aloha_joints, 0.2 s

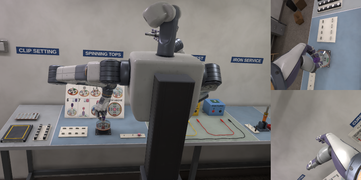R joints 51 16 -27 126 11 -66 119, 570 -32 1430, 50 86 11, 86 -51 8, 96, tips 15 -12 123, 21 106 124, 4 106 125, -13 107 122, -28 104 102. L joints 67 52 -94 113 72 -91 -165, 423 244 915, 24 -27 -93, 62 -70 36, 22, tips 25 -29 123, 23 -67 125, 5 -64 124, -10 -43 56, -22 -42 51. Torso joints 809. Base. Camera -884 260 1594, 92 -14 -35, -13 -99 8
[1.174, 0.909, -1.639, 1.964, 1.262, -1.592, -2.883, 0.23, 0.025, -0.029, 0.123, 0.023, -0.067, 0.125, 0.005, -0.064, 0.124, -0.010, -0.043, 0.056, -0.022, -0.042, 0.051, 0.887, 0.284, -0.471, 2.205, 0.186, -1.158, 2.077, 1.00, 0.015, -0.012, 0.123, 0.021, 0.106, 0.124, 0.004, 0.106, 0.125, -0.013, 0.107, 0.122, -0.028, 0.104, 0.102, 0.809, 0.000, 0.000, 0.000]

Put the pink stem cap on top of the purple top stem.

[1.202, 0.915, -1.614, 1.992, 1.305, -1.634, -2.843, 0.23, 0.023, -0.028, 0.124, 0.023, -0.066, 0.125, 0.005, -0.065, 0.124, -0.011, -0.042, 0.056, -0.022, -0.042, 0.051, 0.887, 0.284, -0.471, 2.205, 0.186, -1.158, 2.077, 1.00, 0.015, -0.012, 0.123, 0.021, 0.106, 0.124, 0.004, 0.106, 0.125, -0.013, 0.107, 0.122, -0.028, 0.104, 0.102, 0.809, 0.000, 0.000, 0.000]
